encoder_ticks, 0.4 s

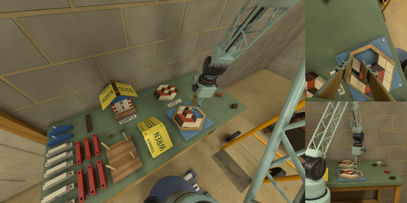R joints -22 32 124 0 25 -98, 599 234 57, 0 0 -100, -86 -50 0, 40. Torso joints 47. Base. Camera 46 251 671, 54 34 -77, 53 -85 0
1794,2408,3457,2050,2327,931,40,47,0,0,2048

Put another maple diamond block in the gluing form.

1782,2415,3423,2049,2355,944,40,47,0,0,2048
